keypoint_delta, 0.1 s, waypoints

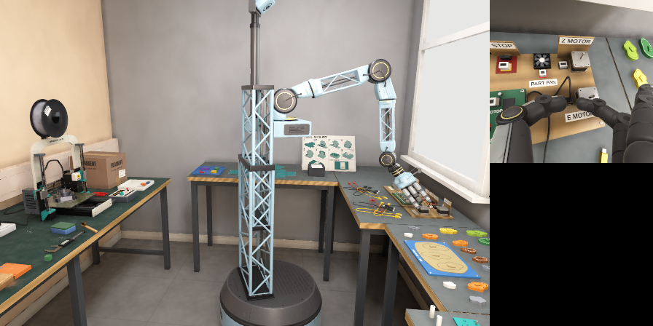R 920 575 1674, 55 77 -33, -32 -17 -93, 15, tips 0 -20 158, 30 120 162, 0 18 160, -30 121 160. Base. Camera 635, 0 21 98, 100 0 0

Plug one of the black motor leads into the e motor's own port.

R496503494517485499515495509t500500500i500505496m500499500r500503498 B501500500
